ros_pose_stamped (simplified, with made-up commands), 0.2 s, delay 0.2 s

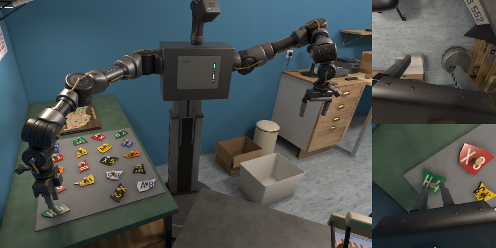R 556 -619 56, 0 0 -100, -100 4 0, 30. L 360 522 256, 0 0 -100, 0 -100 0, 110. Base. Camera 1260 -301 718, -87 19 -46, 19 98 4
right_pose: {position: {x: 0.5559, y: -0.6187, z: 0.0563}, orientation: {x: 0.693, y: -0.721, z: -0.002, w: 0.001}}
right_gripper: {position: 0.0304}
left_pose: {position: {x: 0.3600, y: 0.5224, z: 0.2564}, orientation: {x: 1.000, y: 0.000, z: 0.000, w: 0.000}}
left_gripper: {position: 0.1100}
base: {forward: 0.0000, left: 0.0000, turn_left: 0.000}

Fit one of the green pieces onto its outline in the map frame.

right_pose: {position: {x: 0.5597, y: -0.6187, z: 0.0542}, orientation: {x: 0.693, y: -0.721, z: 0.000, w: 0.001}}
left_pose: {position: {x: 0.3596, y: 0.5221, z: 0.2567}, orientation: {x: 1.000, y: 0.000, z: 0.000, w: 0.000}}
